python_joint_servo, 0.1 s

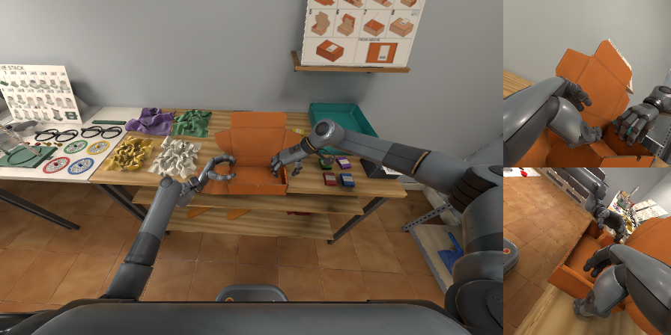R joints 56 62 -71 82 -60 55 106, 540 -136 869, 0 0 -100, 3 100 0, 54, tips 17 15 123, 27 85 124, 6 85 124, -16 86 121. L joints 0 16 -4 96 114 -46 -26, 549 76 887, 7 -99 -13, -91 -2 -42, 44, tips 21 -20 123, 27 -80 125, 6 -81 124, -16 -82 121. Torso joints 647. Base. Head 0 50. Camera 125 0 1398, 64 0 -77, 0 -100 0
right.servo_j([0.978, 1.079, -1.245, 1.425, -1.048, 0.967, 1.843])
right.gripper.move(0.054)
right.move_thumb(0.017, 0.015, 0.123)
right.move_index(0.027, 0.085, 0.124)
right.move_middle(0.006, 0.085, 0.124)
right.move_ring(-0.016, 0.086, 0.121)
left.servo_j([0.009, 0.286, -0.073, 1.673, 1.984, -0.805, -0.451])
left.gripper.move(0.044)
left.move_thumb(0.021, -0.020, 0.123)
left.move_index(0.027, -0.080, 0.125)
left.move_middle(0.006, -0.081, 0.124)
left.move_ring(-0.016, -0.082, 0.121)
torso.move(0.647)
base.move(0.000, 0.000, 0.000)
head.move(0.001, 0.874)

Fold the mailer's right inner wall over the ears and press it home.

right.servo_j([0.986, 1.116, -1.214, 1.450, -1.012, 0.998, 1.841])
right.gripper.move(0.047)
right.move_thumb(0.017, 0.017, 0.123)
right.move_index(0.027, 0.081, 0.124)
right.move_middle(0.006, 0.081, 0.124)
right.move_ring(-0.016, 0.082, 0.121)
left.servo_j([0.011, 0.275, -0.069, 1.650, 1.991, -0.816, -0.468])
left.gripper.move(0.050)
left.move_thumb(0.016, -0.014, 0.123)
left.move_index(0.026, -0.080, 0.125)
base.move(0.000, 0.000, -0.001)
